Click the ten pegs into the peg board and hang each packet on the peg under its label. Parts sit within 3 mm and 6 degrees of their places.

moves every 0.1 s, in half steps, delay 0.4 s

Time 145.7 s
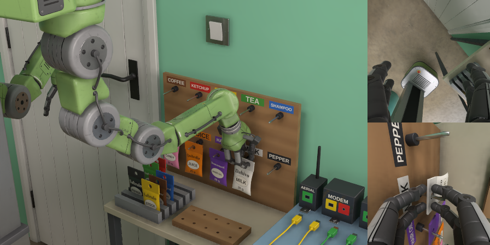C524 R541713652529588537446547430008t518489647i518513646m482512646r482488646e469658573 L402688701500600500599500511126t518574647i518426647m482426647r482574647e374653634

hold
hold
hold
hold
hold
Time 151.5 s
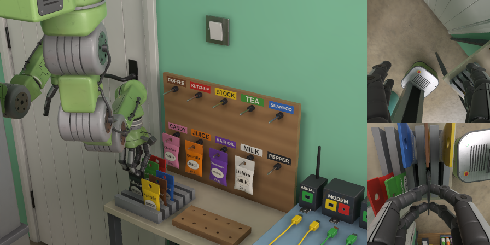C524 R457724661500600500437500422000t518493646i518508646m482507646r482492646e448657584 L401688701500600500599500511126t518574647i518426647m482426647r482574647e374653634

R500382500
R507378495499500499500e505444512 Le501502501
R524386489500500497500e507442507 Le501504501
R554424476501500496500
R590480460504498493500
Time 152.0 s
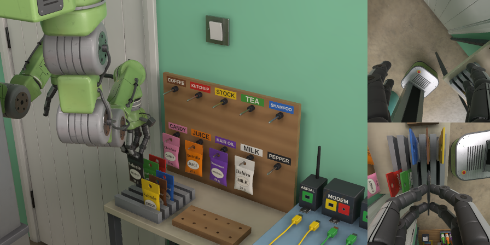C524 R457703661500600501437501422000t518493646i518508646m482507646r482492646e448651584 L401688701500600500599500511126t518574647i518426647m482426647r482574647e374653634

R616522449507498490500
R626538444508498488500
R625538445506500487500
R622538446506500487500
R623536447508500485500
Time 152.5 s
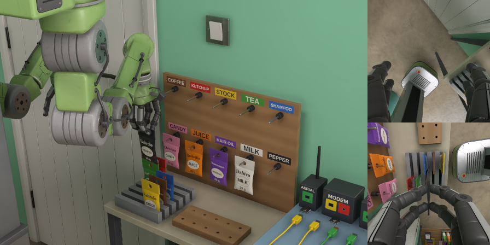C524 R474689654505600504438506422000t518493646i518508646m482507646r482492646e452646579 L401688701500600500599500511126t518574647i518426647m482426647r482574647e374653634

R623538447509498487500
R623536447509498487500
R625536445509500487500
R625536445508500485500
R623538447508500485500
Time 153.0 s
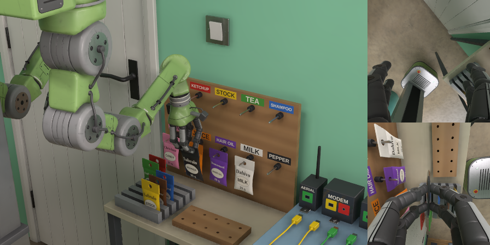C524 R502698643514599510440516422000t518493646i518508646m482507646r482492646e456652571 L401688701500600500599500511126t518574647i518426647m482426647r482574647e374653634

R621536453509498487500
R617534460508498488500
R599524479507500490500
R573512506504500493500
R541502521
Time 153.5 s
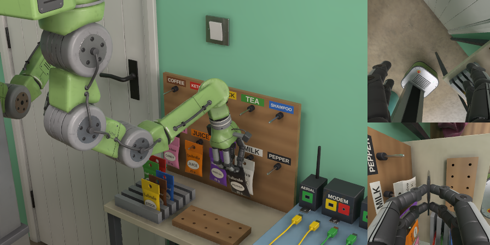C524 R534708630523596517443528423000t518493646i518508646m482507646r482492646e463656566 L402688701500600500599500511126t518574647i518426647m482426647r482574647e374653634

R516498515
hold
hold
hold
hold
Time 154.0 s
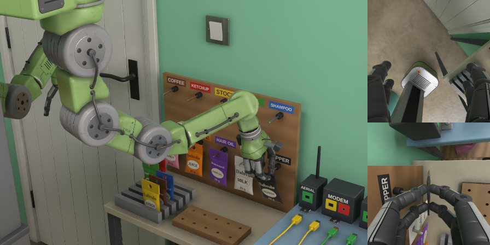C524 R554713629528594521445533424000t518493646i518508646m482507646r482492646e474655569 L402688701500600500599500511126t518574647i518426647m482426647r482574647e374653634

R506498508504500496500
R512498516507500493500
R514498521508500494500
R512500519508498494500
R514500518508498494500
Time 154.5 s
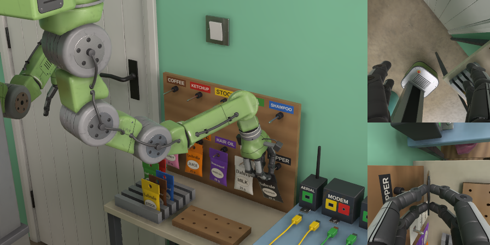C524 R554712629529593522445535424000t518493646i518508646m482507646r482492646e474655569 L402688701500600500599500511126t518574647i518426647m482426647r482574647e374653634

R512500516508500494500
R512498516508500494500
R511500515508498494500
R508500510
hold
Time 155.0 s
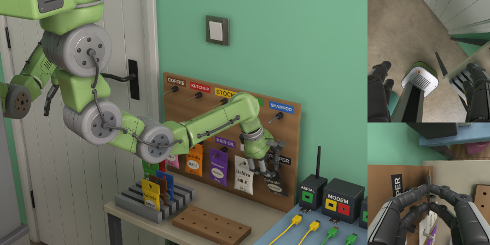C524 R558713634534590527448542426000t518493646i518508646m482507646r482492646e475655570 L402688701500600500599500511126t518574647i518426647m482426647r482574647e374653634

hold
hold
hold
hold
hold
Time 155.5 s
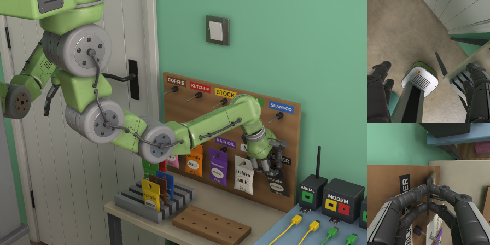C524 R560713637536588531450547427000t518493646i518507646m482506646r482492646e476655571 L402688701500600500599500511126t518574647i518426647m482426647r482574647e374653634

R496498499
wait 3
Rt500505498i500494498m500494498r500507497
R500498500t500501500i500499500m500499500r500501500
Rt500499500i500501500m500501500r500499500
Rt500498500i500502500m500502500r500499500
Rt500498499i500502499m500502499r500498499
Rt500498499i500502499m500502499r500498499
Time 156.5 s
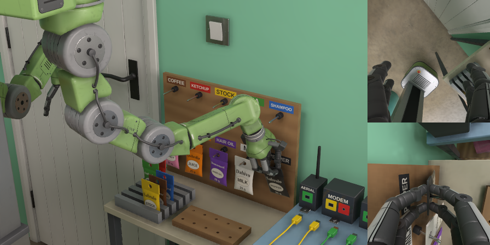C524 R560713637536588531450547427000t518492647i518508646m482507647r482491646e476656571 L402688701500600500599500511126t518574647i518426647m482426647r482574647e374653634

Ri500502500m500502500
Rt500499500r500499500
Ri500500501
Rm500502500
Rt500499500i500500501
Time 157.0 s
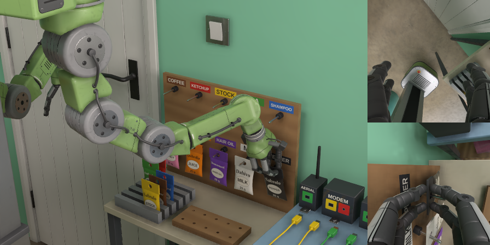C524 R560713637536588532450547427005t518489646i518510645m482510646r482488646e476656571 L402688701500600500599500511126t518574647i518426647m482426647r482574647e374653634

Ri500501500
hold
hold
hold
R497484494t500498500i500502500m500502500r500498500
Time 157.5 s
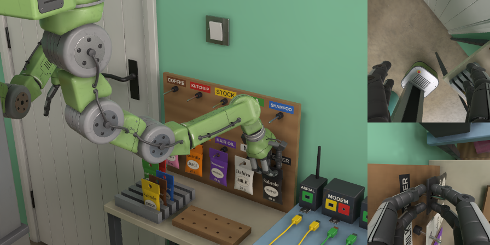C524 R560713637536588532450547427007t518488646i518511647m482512646r482488646e476656571 L402688701500600500599500511126t518574647i518426647m482426647r482574647e374653634

R491472489
R471466466i500502500
R445472448499502501500
R407484462493502507500
R378500495488502513500
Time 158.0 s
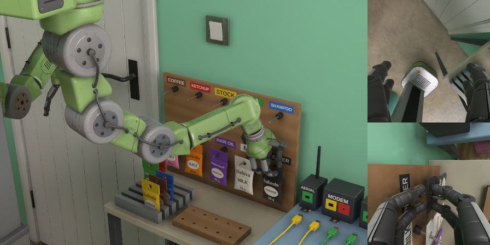C524 R560711637536588532450547427010t518487646i518513646m482513646r482487646e475655570 L402688701500600500599500511126t518574647i518426647m482426647r482574647e374653634

R359512521483500519500
R356516534483500522500
R356516540483502522500
R356516540483502522500
R355516539483502522500
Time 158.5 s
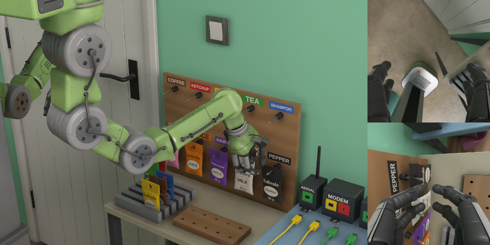C524 R539707631531591527446540426012t518486646i518514646m482514646r482486646e461659563 L401688700500600500599500511126t518574647i518426647m482426647r482574647e374653634

R355516536483502522500
R357516536483502522500
R364516534483502522500
R391512528487500518500
R422508518491500513500
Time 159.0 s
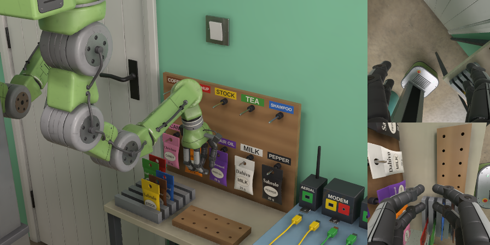C524 R502712640515598512440518422012t518486646i518514646m482514646r482486646e454658567 L402688701500600500599500511126t518574647i518426647m482426647r482574647e374653634

R459504509
R485502502499500504500
hold
R500498497
R500502497
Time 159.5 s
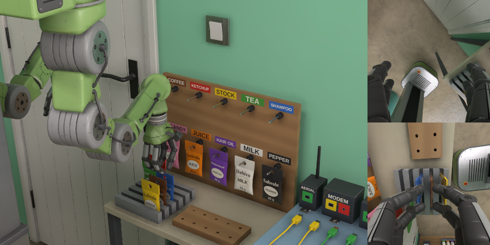C524 R476715647502600501438502422012t518486646i518514646m482514646r482486646e451657572 L401688701500600500599500511126t518574647i518426647m482426647r482574647e374653634

R500518497
R500534497
R500544497
R501542499
R501526499
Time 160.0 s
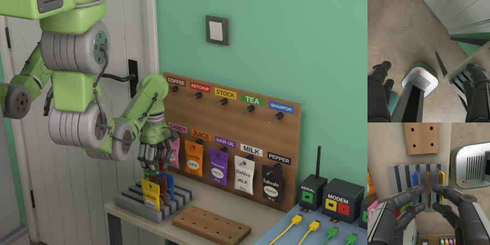C524 R474715647500600500438500422012t518486646i518514646m482514646r482486646e451657573 L401688701500600500599500511126t518574647i518426647m482426647r482574647e374653634

hold
R499500499
hold
Rt500502500i500498500m500498500r500502500
R500498497t500504500i500495500m500495500r500504500
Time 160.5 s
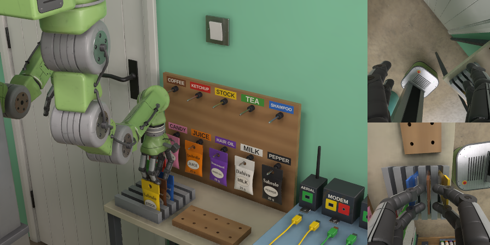C524 R475725647500600500438500422012t518486646i518514646m482514646r482486646e451659573 L401688701500600500599500511126t518574647i518426647m482426647r482574647e374653634

Rt500504500
Rt500504500i500495500m500495500r500504500
Rt500504500i500495500m500495500r500504500
Rt500504500i500495500m500495500r500504500
Rt499500500i500499500m500499500r500501500
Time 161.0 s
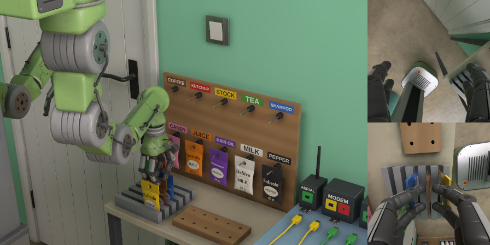C524 R474725647500600500438500422007t518488646i518512647m482512647r482488646e451659573 L401688701500600500599500511126t518574647i518426647m482426647r482574647e374653634

Rt500503498i500494497m500495497r500505498
Rt500507496i500490494m500490494r500510495
Rt500509495i500487493m500487493r500513493
Rt500509496i500488494r500512494
Rm500489495
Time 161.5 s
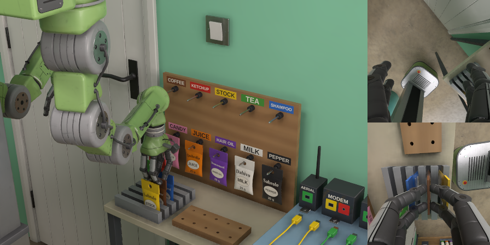C524 R474724647500600500438500422002t518491647i518508647m482508647r482490647e451659573 L401688701500600500599500511126t518574647i518426647m482426647r482574647e374653634

R500494497t500508497r500511495
R500476497
R501452499
R500424500
R499400499
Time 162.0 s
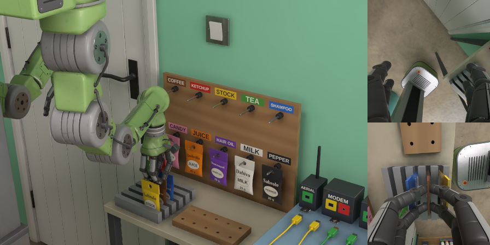C524 R474725647500600500438500422000t518492646i518507646m482507646r482492646e451659573 L401688701500600500599500511126t518574647i518426647m482426647r482574647e374653634

R499380499
R499370504500500500500
R498378538508500494500
R494396578515498486500
R491414608523498480500
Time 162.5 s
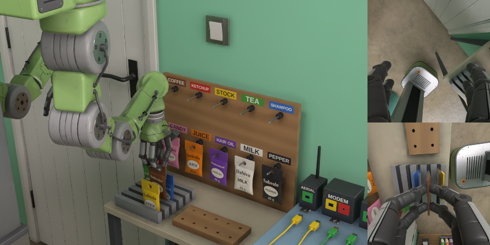C524 R474707647500600501438501422000t518492646i518507646m482507646r482492646e451654573 L401688701500600500599500511126t518574647i518426647m482426647r482574647e374653634

R491426621527500479500
R495436622527500479500
R502444615525500482500
R513462590518500486500
R521480560511500494500
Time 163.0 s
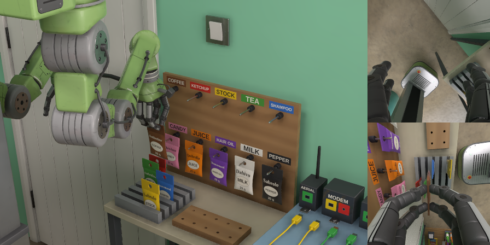C524 R474682661508599510439513422000t518492646i518507646m482507646r482492646e452645583 L401688701500600500599500511126t518574647i518426647m482426647r482574647e374653634

R520492529
hold
hold
hold
hold
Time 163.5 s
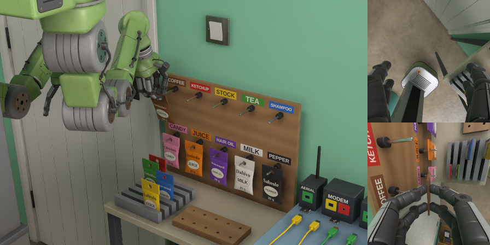C524 R476671688521594526442534426000t518492646i518507646m482507646r482492646e452638600 L401688701500600500599500511126t518574647i518426647m482426647r482574647e374653634

hold
hold
hold
R500500497
hold
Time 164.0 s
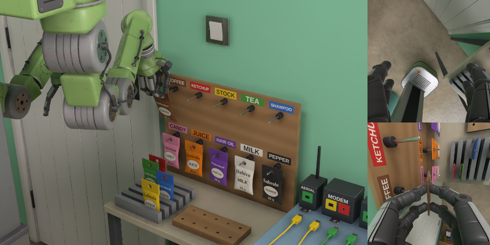C524 R477671688521594527442534426000t518492646i518507646m482507646r482492646e452639600 L401688701500600500599500511126t518574647i518426647m482426647r482574647e374653634

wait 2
R509498505499500501500
R516498515497500503500
R519498520
R518498519499500501500
R516498515501500499500
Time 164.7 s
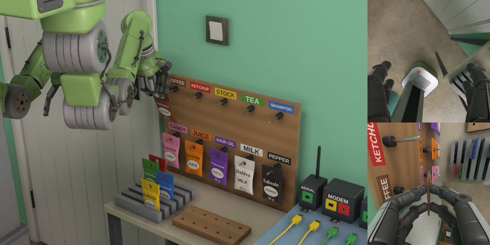C524 R477671689521594527442534426000t518492646i518507646m482507646r482492646e452639600 L401688701500600500599500511126t518574647i518426647m482426647r482574647e374653634

R514498515506500497500
R514500515507500495500
R515498513508500494500t501508496i499489495
R509500508
hold
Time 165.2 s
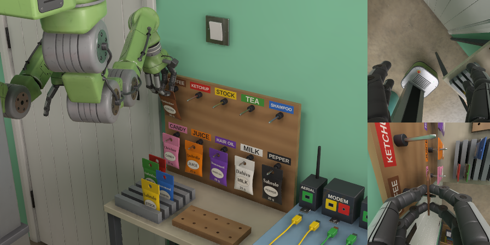C524 R482671694521594526442533426000t518492646i518507646m482507646r482492646e454635605 L401688701500600500599500511126t518574647i518426647m482426647r482574647e374653634

hold
hold
Rt500504498i500494498m500494498r500506498
R500498494t499500500i500499500m500499500r500501500
Rt500499500i500501500m500501500r500499500
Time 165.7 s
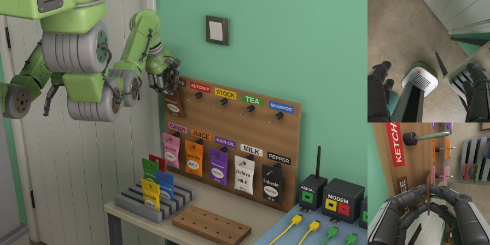C524 R484671697523593529443537427000t519492646i518507646m482507646r482492646e455635606 L401688701500600500599500511126t518574647i518426647m482426647r482574647e374653634

Rt500499500i500502500m500502500r500499500
Rt501499499r500499499
hold
hold
hold
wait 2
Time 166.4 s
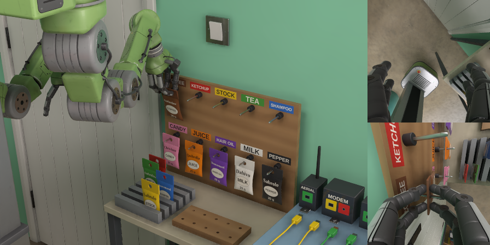C524 R484671697523593529443537427004t519490646i518509646m482509646r482490646e455636605 L401688701500600500599500511126t518574647i518426647m482426647r482574647e374653634

hold
hold
hold
hold
Rt500498500i500502499m500502499r500498500
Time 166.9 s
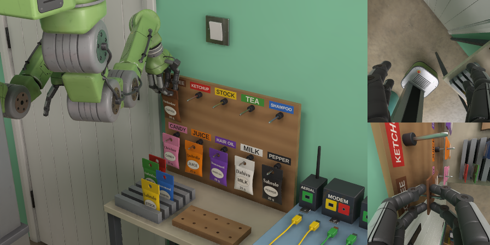C524 R484671697523593529443537427004t519490645i518510646m482509646r482489646e455636605 L401688701500600500599500511126t518574647i518426647m482426647r482574647e374653634

hold
Rr500498500
Rt499498501i500503501m500503501
R498492496i500503501m500503501r500498501
R497478492
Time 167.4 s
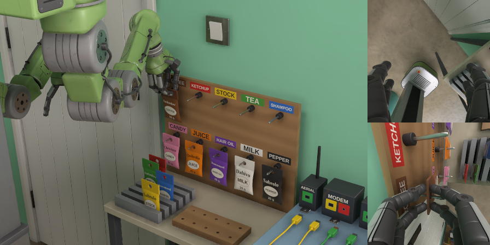C524 R484671697523593529443537427005t519489645i518510646m482510646r482489646e455636605 L401688701500600500599500511126t518574647i518426647m482426647r482574647e374653634

R483470477
R464470451t500499500
R456510439494500503500
R465570447489500509500m500501500
R477620463482500514500
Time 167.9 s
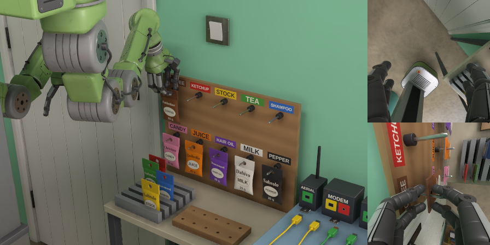C524 R483669696523593530443538427011t518486646i518514646m482513646r482486646e454635604 L401688701500600500599500511126t518574647i518426647m482426647r482574647e374653634

R487644475480500517500
R492644482480500517500
R493644481481502515500
R493622483485502514500
R495590488492500509500
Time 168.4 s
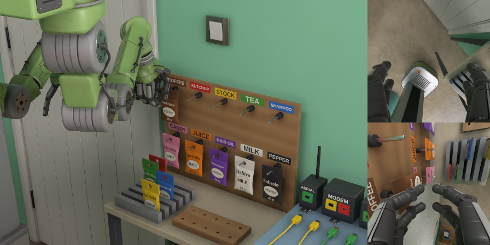C524 R475679685518595524441530425012t518486646i518514646m482514646r482486646e451642597 L401688701500600500599500511126t518574647i518426647m482426647r482574647e374653634

R497552492497500503500
R498522493
R500504497
hold
hold
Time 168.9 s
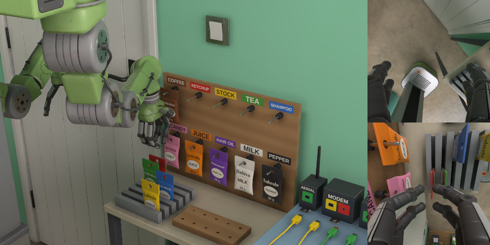C524 R473714681506599508438510422012t518486646i518514646m482514646r482486646e453648600 L401688701500600500599500511126t518574647i518426647m482426647r482574647e374653634

hold
hold
R500496497
hold
hold
hold
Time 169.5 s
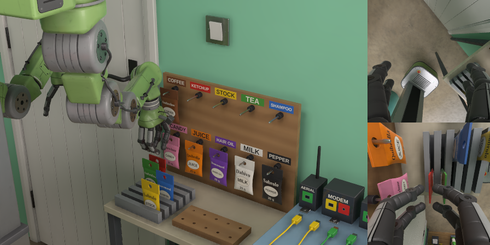C524 R473715681507599508438511422012t518486646i518514646m482514646r482486646e453648600 L401688701500600500599500511126t518574647i518426647m482426647r482574647e374653634

R501516499
R501536499
R503546497
R501542496
R500524497
R500510497
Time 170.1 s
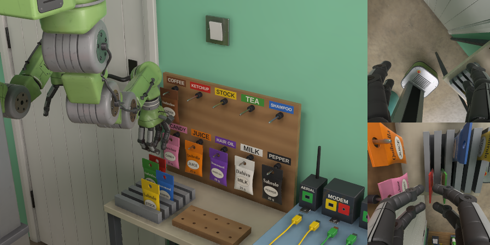C524 R473717681507599508438511422012t518486646i518514646m482514646r482486646e453648600 L401688701500600500599500511126t518574647i518426647m482426647r482574647e374653634

hold
Ri500501500m500501501
Rt500502500i500498500m500499500r500502500
Rt500504500i500496500m500496500r500505500
Rt500504500
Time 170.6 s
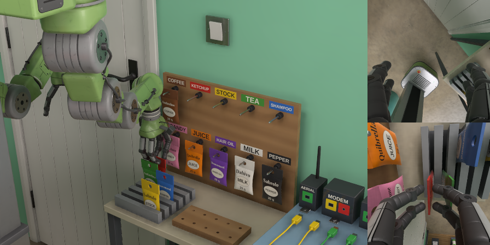C524 R473724681507599508438510422012t518486646i518514646m482514646r482486646e454649601 L401688701500600500599500511126t518574647i518426647m482426647r482574647e374653634

Rt500504500i500496500m500496500r500505500
Rt500504500i500495500m500496500r500505500
Rt500504500m500496500r500505500
Rt500502500i500499500m500501500r500501500
Rt500503499i500495498m500495498r500505498
Rt500506497i500490495m500490495r500510495
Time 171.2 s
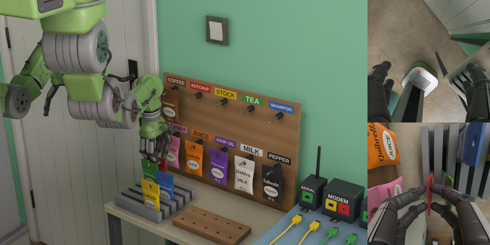C524 R473725681507599508438511422004t518490646i518510646m482510646r482491647e454649601 L401688701500600500599500511126t518574647i518426647m482426647r482574647e374653634

Rt500508495i500486493m500486493r500513493
R500498497t500508496m500487494
Ri500488494m500488495
R500494497
R500478497i500489495
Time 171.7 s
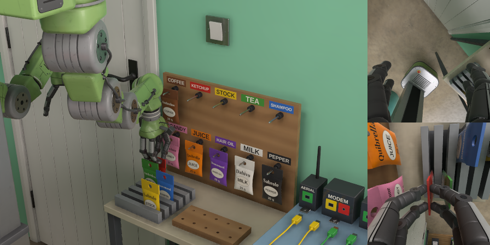C524 R473725681507599508438511422000t518492646i518508646m482509646r482493647e454649601 L401688701500600500599500511126t518574647i518426647m482426647r482574647e374653634

R500458497
R501436496
R504420496
R519402485506500497500
R534390474510500492500
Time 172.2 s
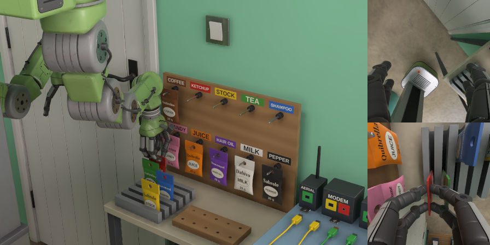C524 R473721681507599508438511422000t518492646i518507646m482508646r482493646e454649600 L401688701500600500599500511126t518574647i518426647m482426647r482574647e374653634

R546382464512500489500
R549382461514498488500
R550382462514498488500
R551386465512500489500
R554402476511500488500
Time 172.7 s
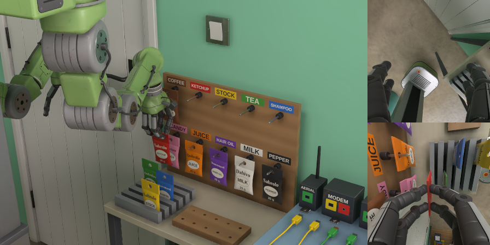C524 R479696677511598515439518423000t518492646i518507646m482508646r482494646e454648593 L401688701500600500599500511126t518574647i518426647m482426647r482574647e374653634

R555428487509500490500
R546468506505500494500
R531500517
R516512515
hold
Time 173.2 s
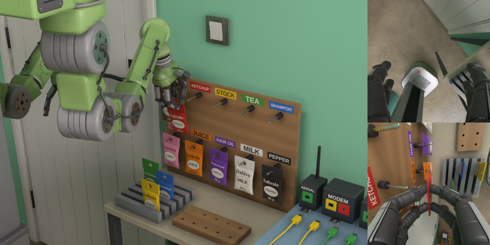C524 R492670671520594526442533426000t518493646i518507646m482508646r482494646e457644588 L401688701500600500599500511126t518574647i518426647m482426647r482574647e374653634

hold
hold
hold
hold
hold
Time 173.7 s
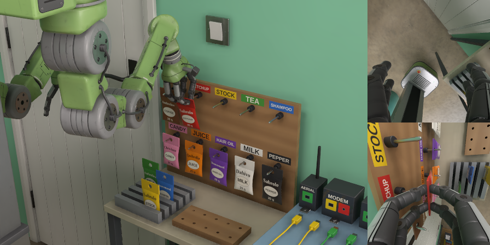C524 R497671674521594527442534426000t518493646i518507646m482508646r482494646e459643590 L402688701500600500599500511126t518574647i518426647m482426647r482574647e374653634

R500500497
hold
hold
hold
hold
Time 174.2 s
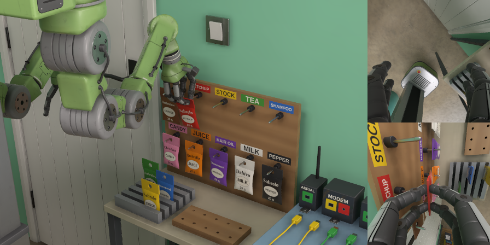C524 R496671674521594527442534426000t518493646i518507646m482508646r482494646e459643590 L401688701500600500599500511126t518574647i518426647m482426647r482574647e374653634

R506500508499500501500
R514500515
R518498519497500503500
R518498519
R516498518501500499500
R515500516504500496500
